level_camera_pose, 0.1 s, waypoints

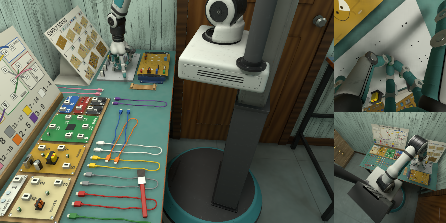R -235 646 1189, 0 100 0, -100 0 4, 7, tips 0 -11 146, 108 -35 133, 8 10 146, -6 8 146, -108 -35 133. Base. Camera 1461, 1 62 78, 100 -1 0
R441662547500600500400500504007t500500500i500500500m500500500r500500500l500500500 B500500500

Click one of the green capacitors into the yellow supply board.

R441657548500600500400500504000t500521485i494502505m488485488r512484487l506502505
